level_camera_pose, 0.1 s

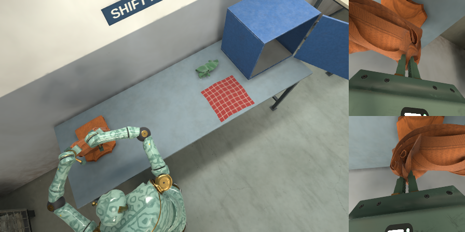R -662 1170 383, -40 81 43, -74 -1 -68, 8. L -789 1165 275, -38 82 43, -74 1 -68, 9. Base. Camera 1547, -10 92 39, 99 11 0
R335792346460581543426499432008 L303791319462582543426501432009 B500500500

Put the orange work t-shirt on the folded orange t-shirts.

R335792346460581543426500432005 L303791319462582543426501432006 B516528486
